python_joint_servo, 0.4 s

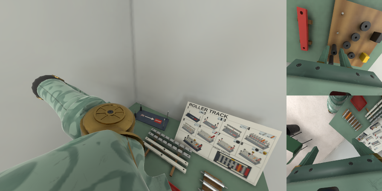R joints 144 34 -99 94 -97 133 -167, 379 -161 1356, 0 0 -100, 0 100 0, 110. L joints 84 133 -131 108 -112 48 -90, 15 587 855, 0 0 -100, -81 -58 0, 32. Torso joints 384. Base. Head 72 32. Camera 79 85 1443, 27 81 -53, 95 -31 0
right.servo_j([2.516, 0.596, -1.733, 1.645, -1.695, 2.329, -2.908])
right.gripper.move(0.110)
left.servo_j([1.458, 2.315, -2.282, 1.884, -1.949, 0.830, -1.572])
left.gripper.move(0.032)
torso.move(0.384)
base.move(0.000, 0.000, 0.000)
head.move(1.252, 0.553)

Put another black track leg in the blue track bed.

left.servo_j([1.457, 2.314, -2.280, 1.884, -1.947, 0.831, -1.574])
left.gripper.move(0.000)
head.move(1.251, 0.553)
